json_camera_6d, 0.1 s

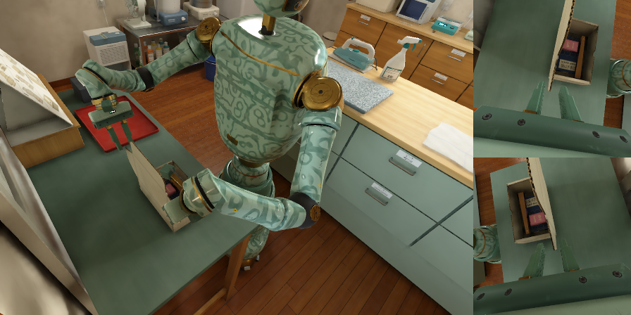R -349 -43 823, 24 88 40, -74 44 -51, 27. L -148 133 683, -42 32 85, 74 -41 53, 26. Base. Camera 785, 12 -70 -71
{"right": {"position": [-0.349, -0.043, 0.823], "rotation": [0.629, 0.174, -0.758, -0.739, 0.436, -0.513], "gripper": 0.027}, "left": {"position": [-0.148, 0.133, 0.683], "rotation": [-0.518, -0.853, 0.062, 0.744, -0.414, 0.525], "gripper": 0.026}, "base": [0.000, 0.000, 0.000]}

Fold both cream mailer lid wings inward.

{"right": {"position": [-0.341, -0.016, 0.835], "rotation": [0.628, 0.175, -0.758, -0.740, 0.436, -0.512], "gripper": 0.027}, "left": {"position": [-0.160, 0.142, 0.709], "rotation": [-0.518, -0.853, 0.061, 0.744, -0.414, 0.524], "gripper": 0.026}, "base": [0.000, 0.000, 0.000]}
